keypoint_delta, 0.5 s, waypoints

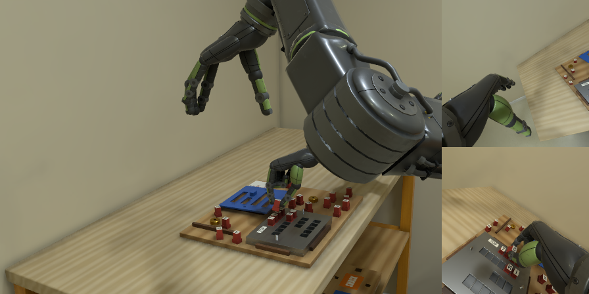R 112 430 1026, -27 96 -12, -91 -21 35, 1, tips 15 35 124, 16 58 125, 7 44 63, -10 41 56, -22 42 51. L 9 146 744, 0 100 0, 91 0 -41, 96, tips 15 12 123, 21 -106 124, 4 -106 125, -13 -107 122, -28 -104 102. Base. Camera 515, -1 27 96, 100 5 0

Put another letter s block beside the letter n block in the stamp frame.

R533524485476494507488495510t502511496i502489497m500501499r500502499l500500499 L499500500 B500500500
